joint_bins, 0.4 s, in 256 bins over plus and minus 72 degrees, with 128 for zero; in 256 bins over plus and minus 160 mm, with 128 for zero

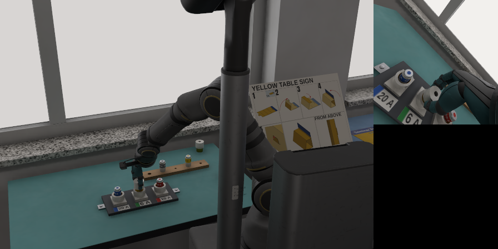R joints -66 23 -24 113 -40 22 77, 425 286 61, -2 1 -100, 100 6 -1, 27, tips 13 20 104, 20 59 105, 5 60 105. Torso joints 494. Base. Camera -775 436 792, 89 -23 -40, -25 -97 -1

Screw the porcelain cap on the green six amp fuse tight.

131 159 128 79 165 196 175 37 128 128 128 128 128 128 128 128 128 128 128 128 128
